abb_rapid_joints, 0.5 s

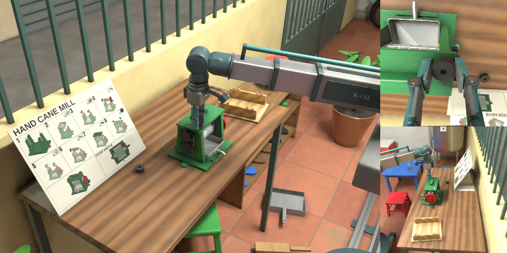R joints -23 97 103 105 0 -97 -162, 659 262 177, 0 0 -100, -9 100 0, 32. Torso joints 637. Camera 77 1194 883, 46 -70 -55, -84 -55 0
MoveAbsJ [-23.3,96.6,103.0,104.7,-0.2,-96.8,-162.1], vmax, fine, tool0;
g_MoveTo 32.4;
Set_torso [637.1];

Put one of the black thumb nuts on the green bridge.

MoveAbsJ [-23.2,96.4,103.2,104.8,0.0,-96.6,-95.0], vmax, fine, tool0;
g_MoveTo 20.9;
